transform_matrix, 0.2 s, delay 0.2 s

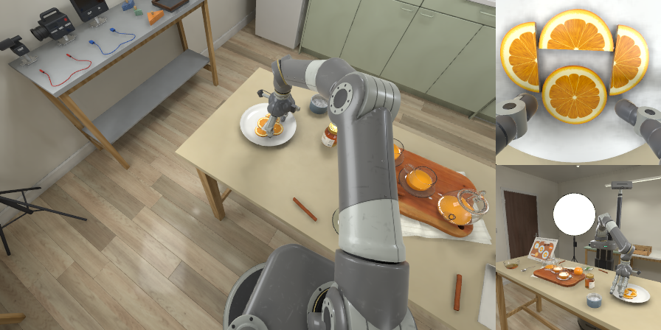R 648 386 34, 1 -1 -100, 99 -13 1, 81, tips 0 -55 176, 30 124 157, 0 49 178, -30 125 157. Base. Head 28 60. Camera -1 188 827, 45 24 -86, 47 -88 0
matrix: 0.131 0.991 0.009 0.648 0.991 -0.131 -0.010 0.386 -0.008 0.011 -1.000 0.034; gripper: 0.081; thumb: 0.000 -0.055 0.176; index: 0.030 0.124 0.157; middle: 0.000 0.049 0.178; ring: -0.030 0.125 0.157
base: 0.000 0.000 0.000
head: 0.486 1.041

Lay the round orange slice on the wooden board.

gripper: 0.065; thumb: 0.000 -0.047 0.176; middle: 0.000 0.040 0.178
head: 0.483 1.040
